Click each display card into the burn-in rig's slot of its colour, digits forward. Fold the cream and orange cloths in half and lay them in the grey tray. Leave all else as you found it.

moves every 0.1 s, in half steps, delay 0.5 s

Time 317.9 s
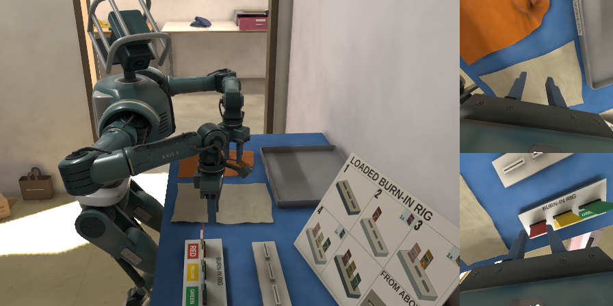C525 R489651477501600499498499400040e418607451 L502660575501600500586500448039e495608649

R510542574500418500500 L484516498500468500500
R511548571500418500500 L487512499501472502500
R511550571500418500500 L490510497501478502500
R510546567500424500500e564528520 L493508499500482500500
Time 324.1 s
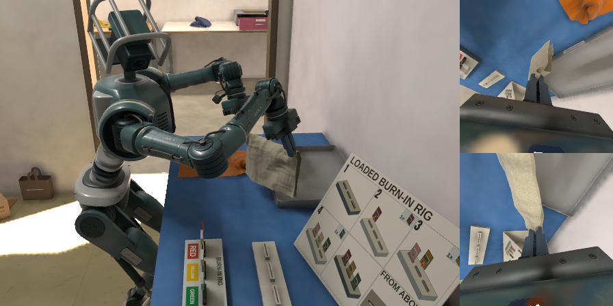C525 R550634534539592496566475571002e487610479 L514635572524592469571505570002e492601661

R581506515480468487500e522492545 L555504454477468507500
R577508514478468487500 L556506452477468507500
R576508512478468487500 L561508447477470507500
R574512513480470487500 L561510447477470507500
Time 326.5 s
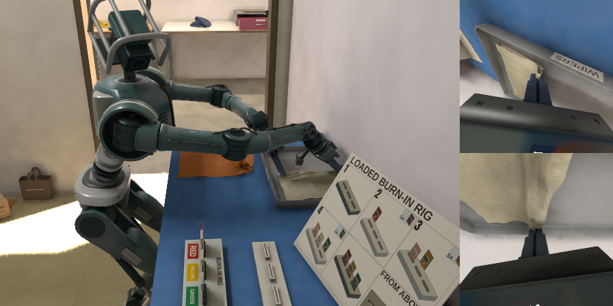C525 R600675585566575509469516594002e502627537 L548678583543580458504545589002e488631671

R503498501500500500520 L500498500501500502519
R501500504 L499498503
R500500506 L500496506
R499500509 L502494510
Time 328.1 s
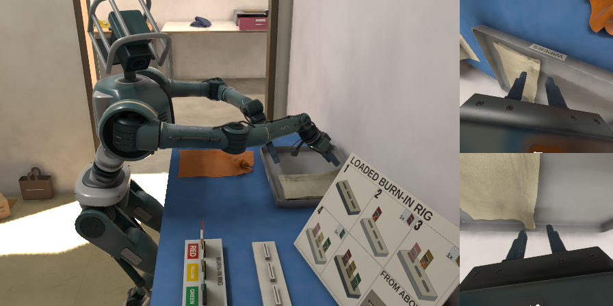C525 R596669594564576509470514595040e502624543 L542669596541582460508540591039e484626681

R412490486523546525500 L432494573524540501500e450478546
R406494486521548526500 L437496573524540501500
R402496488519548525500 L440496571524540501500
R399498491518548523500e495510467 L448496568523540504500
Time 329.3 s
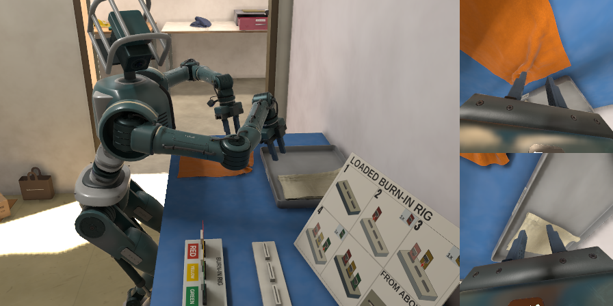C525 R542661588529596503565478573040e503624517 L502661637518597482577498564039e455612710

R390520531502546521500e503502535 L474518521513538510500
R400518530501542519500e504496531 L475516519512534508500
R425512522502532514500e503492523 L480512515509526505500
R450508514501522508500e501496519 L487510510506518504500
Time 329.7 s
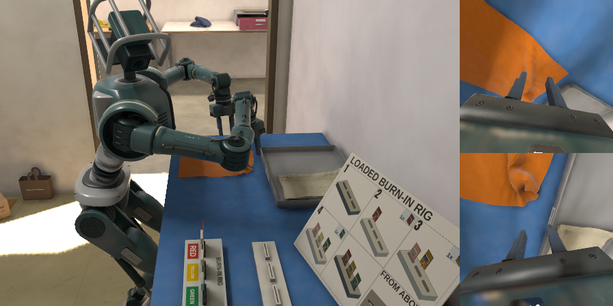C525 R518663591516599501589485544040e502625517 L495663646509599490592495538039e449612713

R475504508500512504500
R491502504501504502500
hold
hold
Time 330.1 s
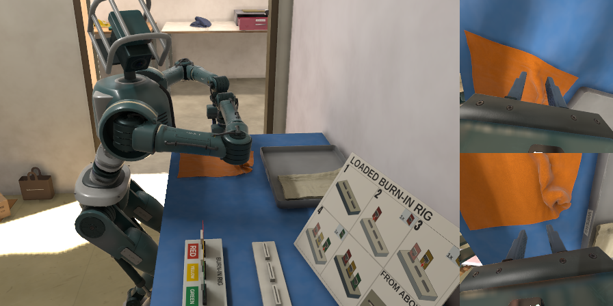C525 R496667597504600499599496514040e503623523 L490667650502600498599499512039e448612714

R500514500 L496512500
R497528499 L491528499
R495548498 L484548498
R493558499500498500500 L481560497500498500500
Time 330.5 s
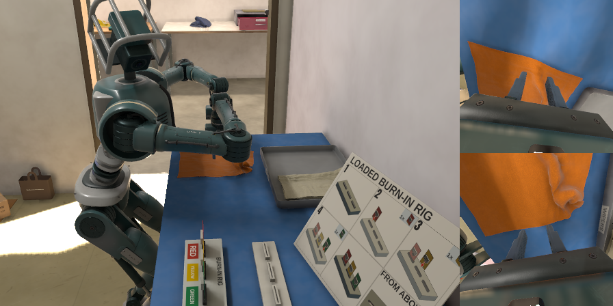C525 R491668598501600499600499506040e503622525 L488668651500600500600500507039e447613714

R494560500 L481558497
R496548500 L488548496
R498534501 L495534498
R500526500 L497526499
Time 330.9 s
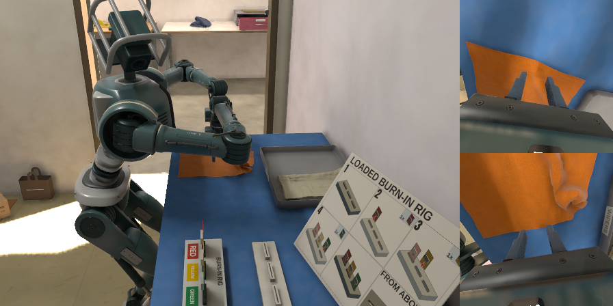C525 R491672598501600499600499506040e503624525 L487671651500600500600500507039e447614714

R500518500 L500516500
R500512500 L500512500
hold
hold
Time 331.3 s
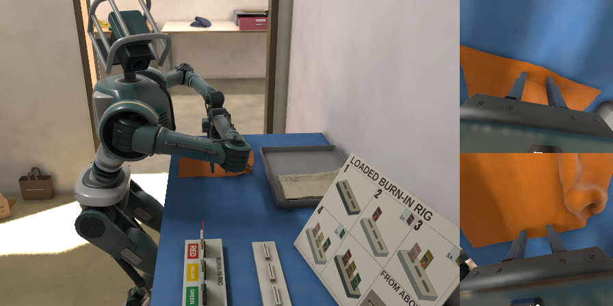C525 R490683598501600499600499507040e502630524 L484683650500600500600500508039e446618714

R499508498500500500490 L500506500500500500490
R499508498500500500490 L502506499500500500490
R500508496500500500490 L501506497501500502490
R502508495500500500490 L501506497501500502490
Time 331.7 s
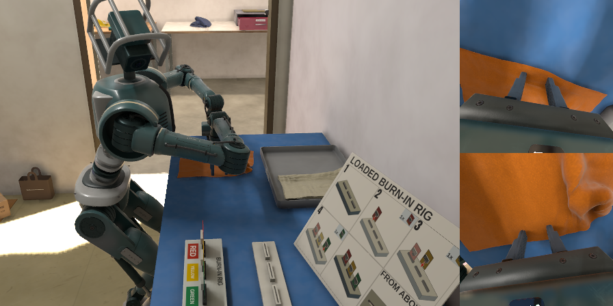C525 R490685598501600499600499507040e502632524 L484685650501600500600499508039e446619714

R502508495500500500490 L500506496498500501490
R500508496500500500490 L499506496498500501490
R502508495500500500490 L499506496498500501491
R502508495500500500494 L499506496501500502494
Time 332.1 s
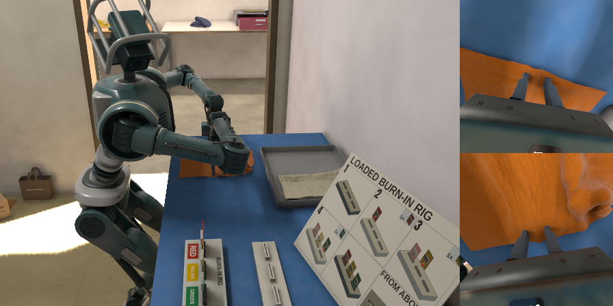C525 R490685598501600499600499507030e502632524 L484685650501600500600499508028e446619714

R502508495498500501495 L500506496500500500495
R502508495
L503506497498500501500
hold
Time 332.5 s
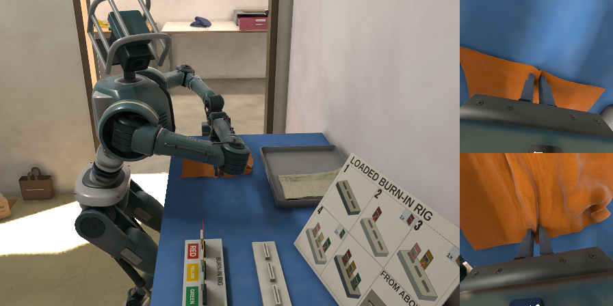C525 R490685597501600500600499507011e502632523 L484685650501600500600499508010e447619714

hold
hold
R502494495 L504492499
R502478495499500498500 L504476499499500498500
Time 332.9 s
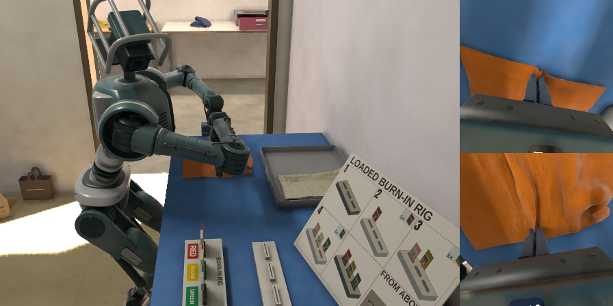C525 R490685597501600500600499507003e502632523 L484685649501600501600499508002e448619714

R501448497501498497500 L502446499499498498500
R498422501500496496500 L497424499499496496500e491466506
R501408502 L502408499500496496500
R503404501501498497500 L507404501500498496500
R506406504503504497500e506440500 L519406505500506496500
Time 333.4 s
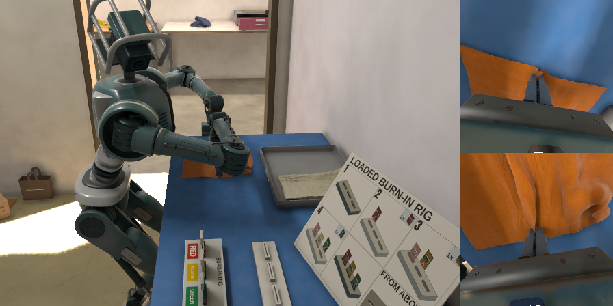C525 R490685597501600499600499507003e502632523 L484685649500600500600500508002e448619713

R509408507507510497500 L536408509501512491500
R516410513514518497500e499430487 L554410511502518488500
R523420514516526498500e497436486 L568420514501524487500
R527432519518530497500e496458491 L579434514502530484500
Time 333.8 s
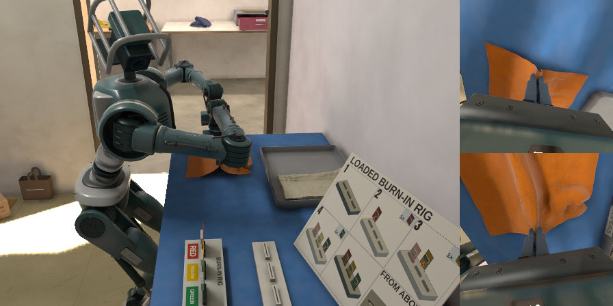C525 R490671597503600500600497509003e503624523 L484670649503600500599497510002e447614714

R529448523518532497500 L586448515504532483500
R532458526518534497500 L591458513506534483500
R533466528518534497500 L594466514506534483500
R532476530519534499500 L593478512508534482500e526492485
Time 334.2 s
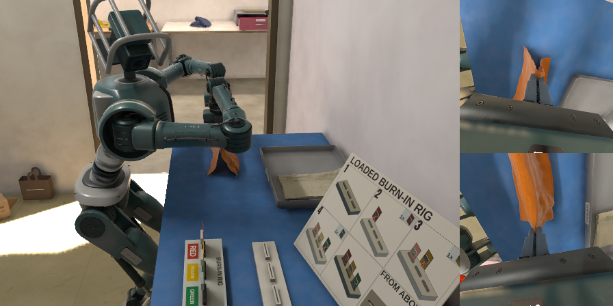C525 R492651598506600506600494502003e504612523 L491651650509600500600491503002e448607713

R535484533519534499500 L593486510510534481500e527490482
R536492535520534501500 L593492506512536482500
R536498537520534503500 L595498505512536482500
R537500539520534503500 L594502503510534483500
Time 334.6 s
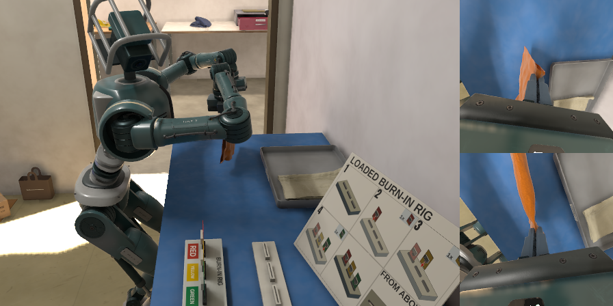C525 R498639603511598517597493478003e503605522 L509638653520598499596480480002e453604711

R539502538520534503500e503524518 L592502504511534485500
R540502540519534505500 L591502502513534484500
R541500542519534505500 L588502499515534483500
R542498546519532505500 L587502497517532483500
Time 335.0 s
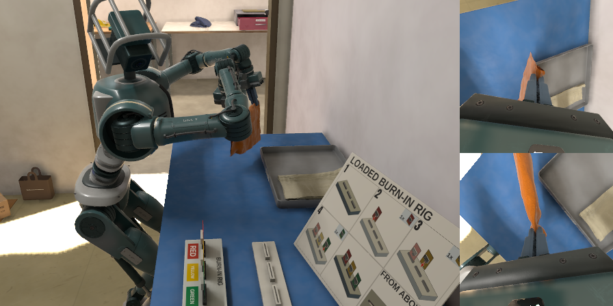C525 R505635609516595527589497454003e503604523 L528635656531595499585472456002e459603707

R545500547522532506500 L587502495517532484500
R547502548523532508500 L586502493517532484500
R547502548521532509500 L583502492517532484500
R548502550521530509500 L581504493519532484500
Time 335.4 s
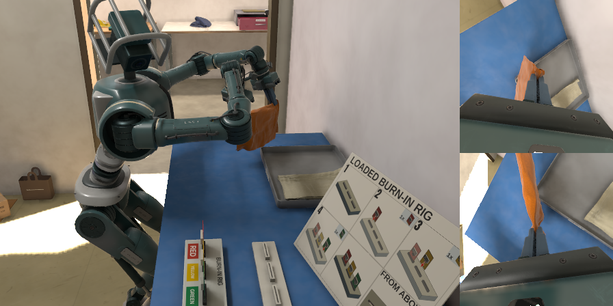C525 R513635618522591535575508434003e504608527 L547635656541591498568468434002e467604701

R553506552522530511500 L579506492520532485500
R556508553524530512500 L578510490522532485500
R555510551524530512500 L574512490522530485500
R552518544522528511500 L568518486520528485500
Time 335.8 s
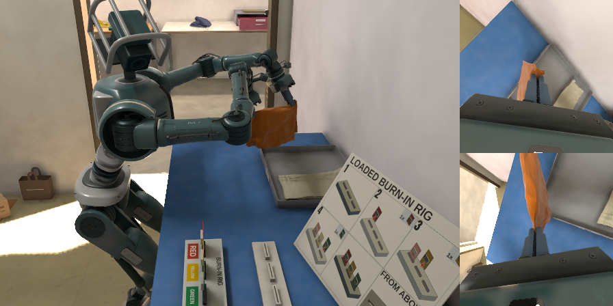C525 R523635627527586543557522421003e504611532 L565635656550587498547471417002e475604694

R548528533516524509500 L560528478519524488500
R534550504511516506500 L543550468516516491500
R519568477505510502500e503538471 L528568456513508495500
R509580453e506542446 L514578445512504497500
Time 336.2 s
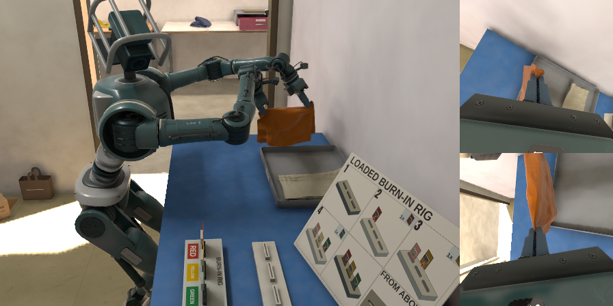C525 R533636638530582549536538415003e503615540 L582636654558581498524480405002e482606684

R505578442498500501500 L508574439510504498500
R504572434496500500500 L504566434510508498500
R504564429 L505560431510514498500
R503556428496502500500 L506550429512516497500
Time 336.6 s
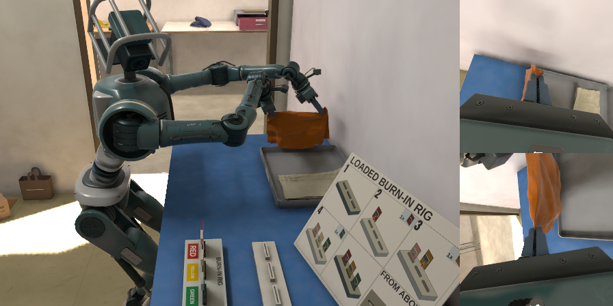C525 R543642644534577553519550415003e502620546 L594642650564577498506492400002e488609674

R503554428494502500500 L504548429512516497500
R504554429494500500500 L505548427512516497500
R504554429495500498500e489516440 L505550431513516499500
R503552432495500498500e486516443 L505546431510516498500
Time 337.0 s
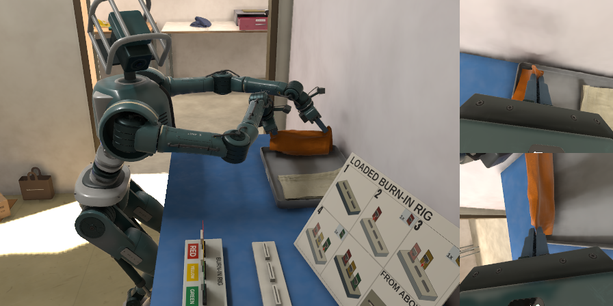C525 R545659633535578552517549415003e502629534 L596658637565576501502500400002e492615666

R502546436496502500500e484518450 L505542438510514498500
R502536452e488514464 L505532453508512499500
R502524467498500501500 L502522467506508498500
R500512485 L501508487
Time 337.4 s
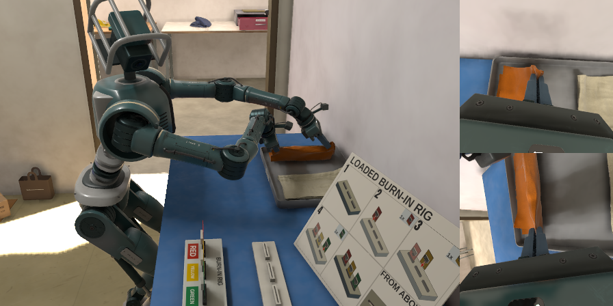C525 R546670618536579549516546413003e501635520 L597669623566575500490509401002e494620655

R499504496498500501500
L502500499500500500500
hold
L500500500
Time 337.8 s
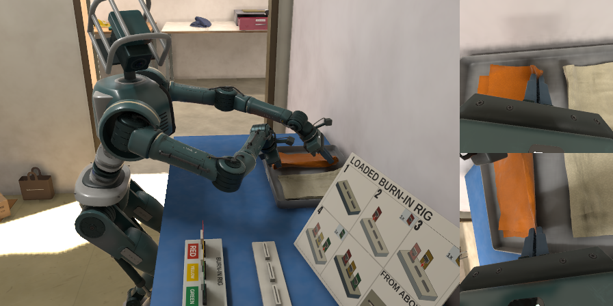C525 R547680605537580547516544412003e498638510 L598677610566575499480516403002e495625642

hold
hold
hold
R499500498500500500519 L502500499500500500520
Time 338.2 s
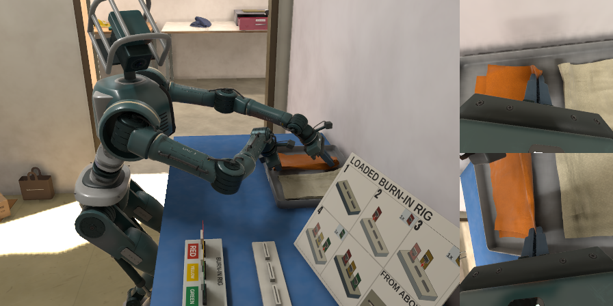C525 R547681603537581546516543411003e497639508 L598678608566575499479517404002e495625640

R500498496 L503500497
R501496493 L501500491
R503494490 L501500491
R502492488 L500498489
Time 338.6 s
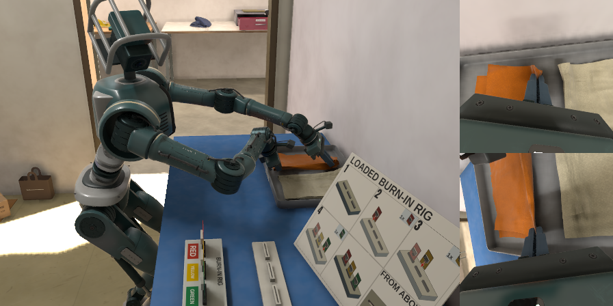C525 R547681603537581546516543411003e497639508 L598678608566575499479517404002e495625640

R502488488 L499494487
R499476487 L499484487
R496462484500500500518 L497472488500500500518
R487448477498500501500 L490460491499498503500
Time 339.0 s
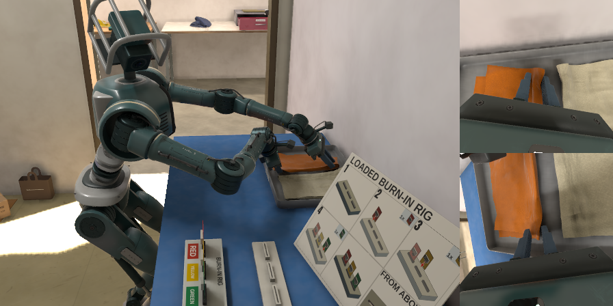C525 R547681602537581546516543411022e497639508 L598678607566575499479517404022e495625639

R475436469496500500500 L486450502497496503500
R461434456491502499500 L479440522492490507500
R451434442487504501500 L474434538489484509500
R447440433484504502500e488454455 L467432552487480512500
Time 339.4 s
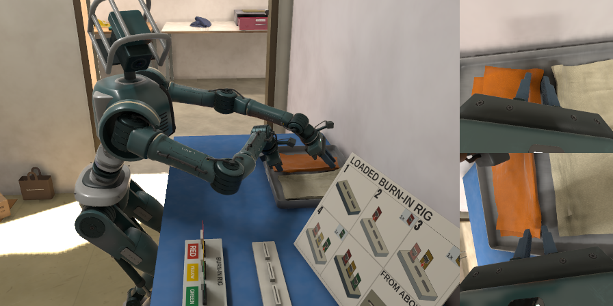C525 R547677599537581546516543411022e497637505 L598676604566575499479517404024e495625637

R451442427483502500500e484450450 L457436558486480514500
R463448424481502501500 L442442564486478514500
R474454424482504503500 L429452565486476514500
R486458428481504501500 L418458559486476514500
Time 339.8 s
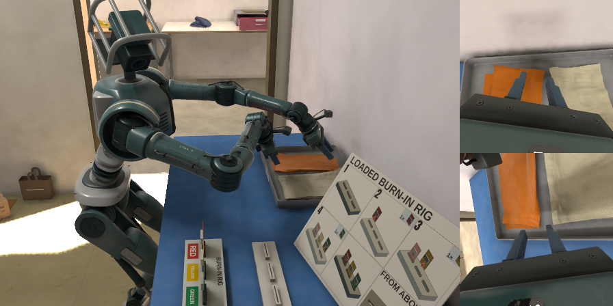C525 R541664592538583542515539409040e496631499 L595665606564577499483513402040e495619643

R495464435481504501500 L410464549486476514500
R507468443481504501500 L401468542488476513500
R514472455481504501500 L393472534488476513500
R520478468483504500500 L390480523490478513500
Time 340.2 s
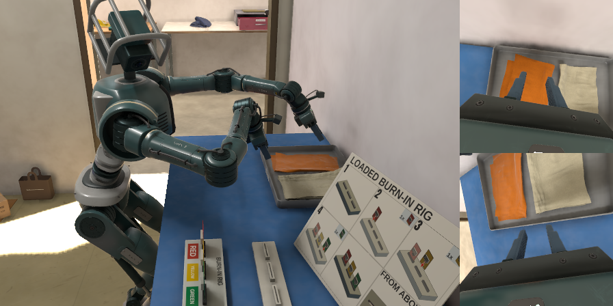C525 R532652576538587531513528405040e493622489 L585652619557582501498502400040e493611659

R523484476483504500500 L390486512491478515500
R524490484483502500500 L390492501491478515500
R523494493486502502500 L399496495492478512500
R518496497489502500500 L422498495493484509500
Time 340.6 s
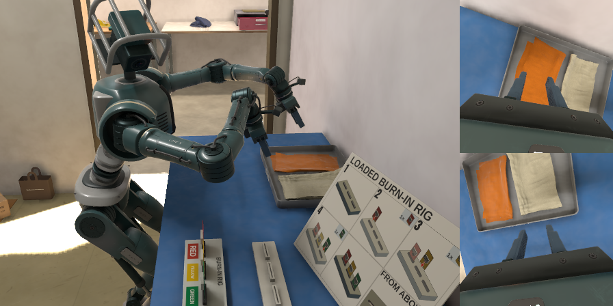C525 R531645564538591518510516402040e490616484 L565644628549587502516493401040e486605678

R513498499493502499500 L450500494497490508500e488492513
L475502497
hold
hold
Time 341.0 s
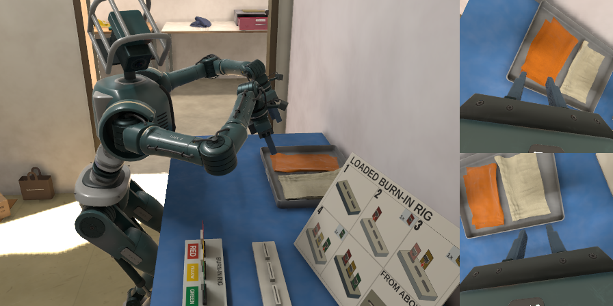C525 R536642559538592507508504400040e492612486 L543641630541591503532488406040e479603689

R500500500
hold
hold
hold
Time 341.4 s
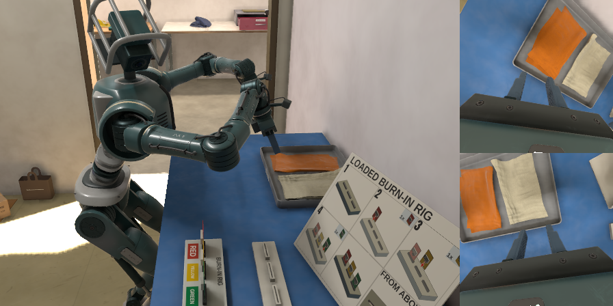C525 R538641559538592502506500400040e493611489 L533641630538593503538488408040e476602692

hold
hold
hold
hold
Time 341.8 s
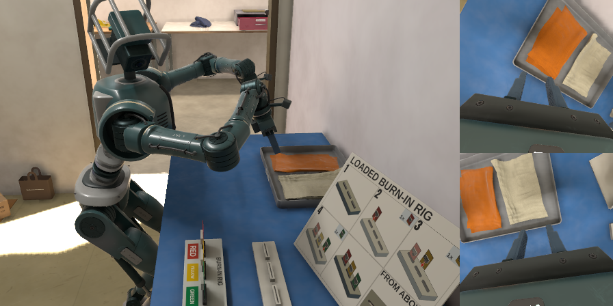C525 R538641559538592502506500400040e493611489 L534641630537593503538488408040e476602692

hold
hold
hold
hold
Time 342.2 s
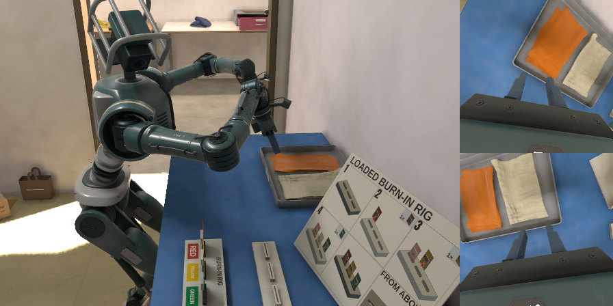C525 R538641559538592502506500400040e493611489 L534641630537593503538488408040e476602692

done
